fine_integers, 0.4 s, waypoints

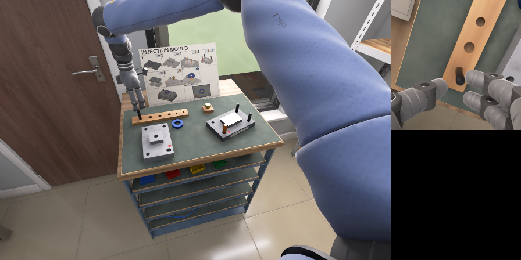R 891 15 114, 0 0 -100, -96 -26 1, 21, tips 0 -22 176, 15 21 178, -15 21 178. Camera 136 -28 617, 69 -23 -69, -31 -95 0
89087,1531,11390,24925,-19056,-48,2068,0,-2230,17630,1517,2093,17805,-1517,2082,17817

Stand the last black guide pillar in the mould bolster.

89073,1548,7601,24912,-19062,-61,592,0,-1528,17627,1517,1229,17807,-1517,1218,17819
